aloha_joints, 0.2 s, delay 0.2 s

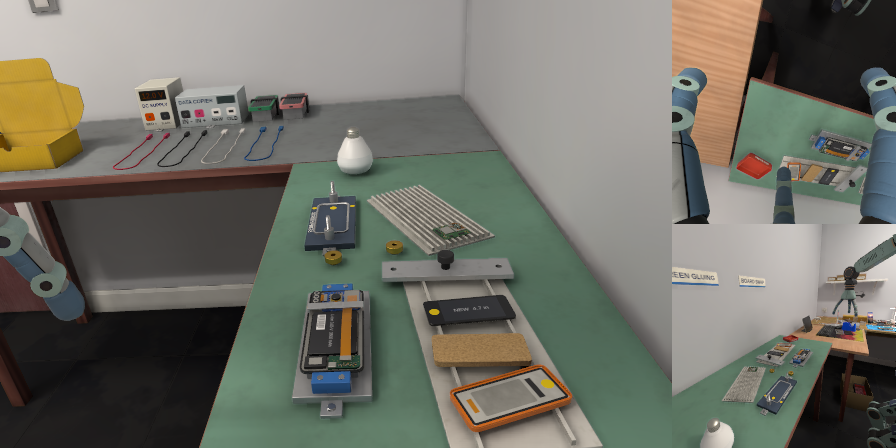R joints 15 4 106 2 62 -105, 397 -103 262, 0 0 -100, 0 100 0, 142, tips 0 -82 147, 71 41 147, -71 41 147. Torso joints 275. Base. Camera 703 -269 430, -25 86 -45, 97 24 -8
[0.254, 0.069, 1.851, 0.040, 1.087, -1.841, 1.00, 0.000, -0.082, 0.147, 0.071, 0.041, 0.147, -0.071, 0.041, 0.147, 0.275, 0.000, 0.000, 0.000]

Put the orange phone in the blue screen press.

[0.250, 0.072, 1.849, 0.037, 1.088, -1.836, 1.00, 0.000, -0.082, 0.147, 0.071, 0.041, 0.147, -0.071, 0.041, 0.147, 0.275, 0.047, 0.046, 0.003]
